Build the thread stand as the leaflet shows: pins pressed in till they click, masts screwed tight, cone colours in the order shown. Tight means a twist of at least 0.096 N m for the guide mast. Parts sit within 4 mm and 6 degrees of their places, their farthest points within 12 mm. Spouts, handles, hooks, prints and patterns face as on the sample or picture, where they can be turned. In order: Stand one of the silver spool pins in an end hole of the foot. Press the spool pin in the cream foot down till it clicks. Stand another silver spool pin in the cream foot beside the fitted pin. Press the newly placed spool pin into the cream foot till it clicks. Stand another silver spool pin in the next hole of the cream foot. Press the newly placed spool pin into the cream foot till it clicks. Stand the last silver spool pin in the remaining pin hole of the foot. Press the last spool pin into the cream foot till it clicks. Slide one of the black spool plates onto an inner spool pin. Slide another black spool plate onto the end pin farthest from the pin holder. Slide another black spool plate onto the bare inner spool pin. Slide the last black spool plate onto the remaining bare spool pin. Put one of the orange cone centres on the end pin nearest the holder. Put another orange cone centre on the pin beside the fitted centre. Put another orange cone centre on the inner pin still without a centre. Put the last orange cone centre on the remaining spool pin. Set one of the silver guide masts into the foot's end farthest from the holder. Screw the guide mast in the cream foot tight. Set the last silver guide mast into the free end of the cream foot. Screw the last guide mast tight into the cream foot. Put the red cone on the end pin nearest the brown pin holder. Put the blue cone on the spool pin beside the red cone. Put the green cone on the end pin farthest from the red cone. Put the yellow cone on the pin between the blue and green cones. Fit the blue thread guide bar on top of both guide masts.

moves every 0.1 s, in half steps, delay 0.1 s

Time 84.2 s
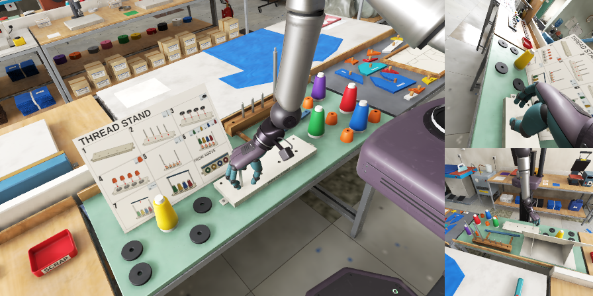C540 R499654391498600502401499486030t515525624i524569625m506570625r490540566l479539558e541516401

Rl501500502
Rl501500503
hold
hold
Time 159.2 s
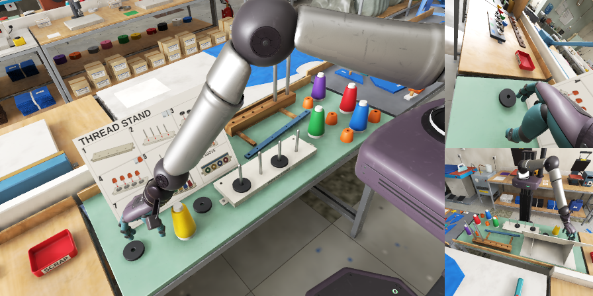C540 R430658358500600500400500506069t515504624i524588625m506587626r490540566l478539559e513536356

R439500475500496500500
R463524482
R482530493
R498520498
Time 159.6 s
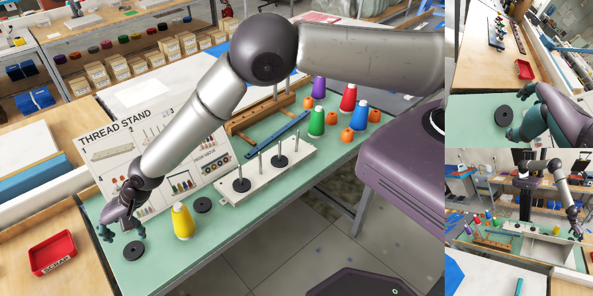C540 R419655353501600500400501503070t515504624i524589625m506589626r490540566l478539559e511542349

hold
hold
hold
hold
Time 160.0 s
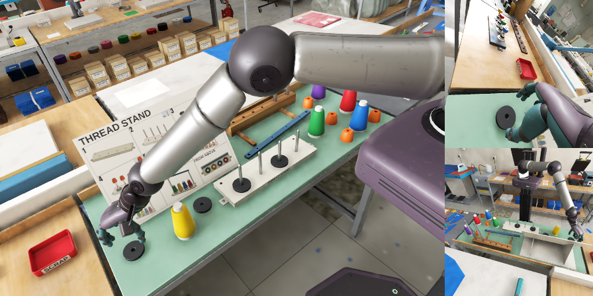C540 R419658353500600500400500503070t515504624i524589625m506589626r490540566l478539559e510545349

R504512500
R506526500
R506542500
R504544498
R504538498
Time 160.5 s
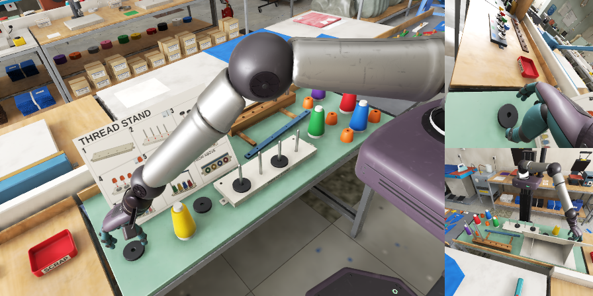C540 R419662353500600500400500503070t515504624i524589625m506589626r490540566l478539559e510548349

R504528498
R502520500
R502516500
hold
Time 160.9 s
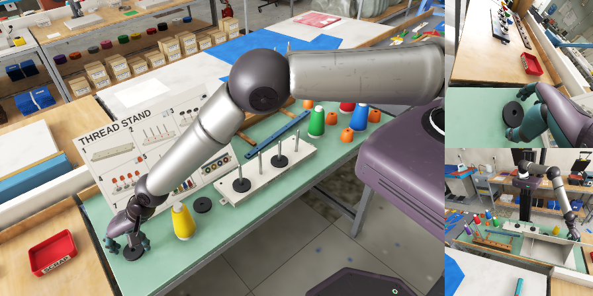C540 R419668353500600500400500503070t515504624i524589625m506589626r490540566l478539559e510554350

hold
Rm500501500
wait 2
Rt500505500i500495500m500495500
hold
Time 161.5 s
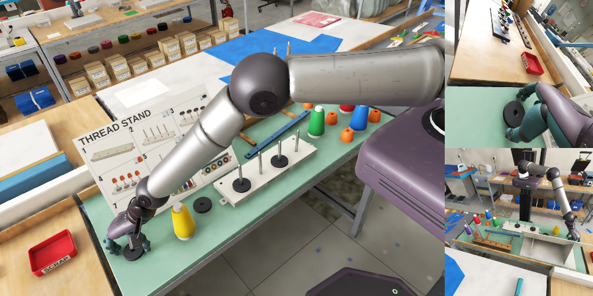C540 R419669353500600500400500503070t515504624i524589625m506589625r490540566l478539559e509555350

Rt500505500i500495500
Rt500505500i500495500m500495500
Ri500495500m500495500
Rt500505500i500495500m500495500
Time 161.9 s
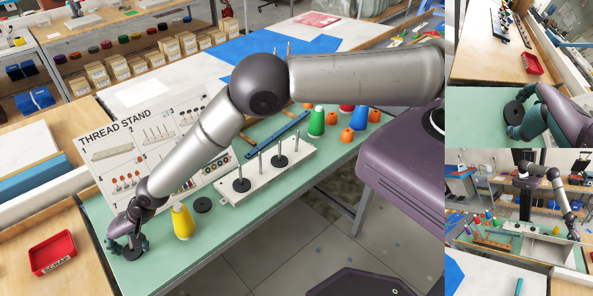C540 R419669353500600500400500503059t515509624i524583625m506583625r490540566l478539559e509555350

Rt500505500i500495500m500495500
Ri500495500m500495500
Rt500499500i500495500m500500501
Rt500501500i500499500
Rt500506500i500498500m500498500
Rt501512499i499497499m500496499r500500497l501501498
Rt501515498i499494499m500494498
